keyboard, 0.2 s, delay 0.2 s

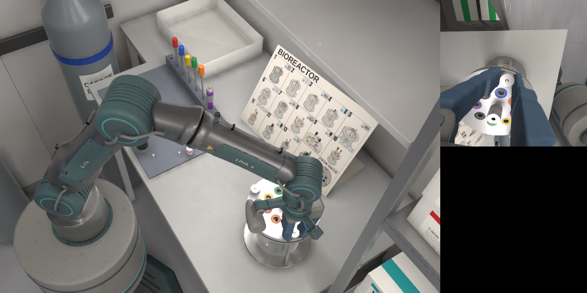R 173 1017 494, 0 100 -1, -97 0 -23, 24. Base. Camera 1223, 0 80 60, 100 0 0

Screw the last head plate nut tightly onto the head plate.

> d2 w4 e24 x10
